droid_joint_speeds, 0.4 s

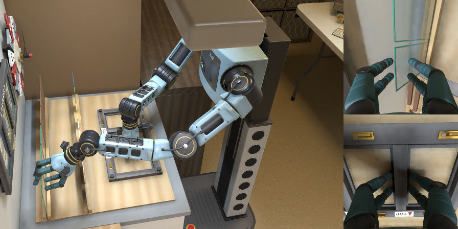R joints 35 -8 -50 75 22 -103 -37, 434 56 27, 0 0 -100, 1 100 0, 35, tips 19 -24 131, 19 27 131, -19 27 131, -19 -26 131. L joints 56 21 -37 53 28 -50 17, 766 264 149, 74 0 -67, -67 0 -74, 30, tips 19 23 131, 19 -23 131, -19 -23 131, -19 23 131. Torso joints 708. Base. Camera 628 1214 1233, -22 -72 -65, -97 24 6

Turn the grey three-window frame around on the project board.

[0.00, 0.00, 0.00, 0.00, 0.00, 0.00, 0.00, 0.93, 0.000, 0.017, 0.000, 0.000, -0.016, 0.000, 0.000, -0.016, 0.000, 0.000, 0.017, 0.000, 0.00, 0.00, 0.00, -0.01, 0.00, 0.00, 0.00, 0.73, 0.000, 0.000, 0.000, 0.000, 0.000, 0.000, 0.000, 0.000, 0.000, 0.000, 0.000, 0.000, 0.000, 0.000, 0.000, 0.000]
